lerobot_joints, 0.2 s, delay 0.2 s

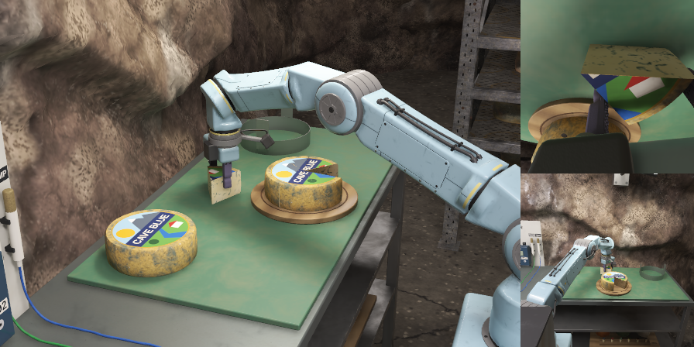R joints 22 65 -1 42 -24 87 -95, 712 -270 54, 0 1 -100, 72 -69 -1, 69. Torso joints 517. Camera 100 1099 733, 33 -85 -40, -93 -36 -1
{"j1.pos": 22.2, "j2.pos": 65.2, "j3.pos": -1.1, "j4.pos": 41.7, "j5.pos": -24.1, "j6.pos": 87.3, "j7.pos": -94.7, "grip.pos": 95, "t1.pos": 516.7}

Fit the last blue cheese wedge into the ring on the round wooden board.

{"j1.pos": 22.2, "j2.pos": 65.2, "j3.pos": -1.1, "j4.pos": 41.6, "j5.pos": -24.1, "j6.pos": 87.2, "j7.pos": -94.6, "grip.pos": 86, "t1.pos": 516.7}
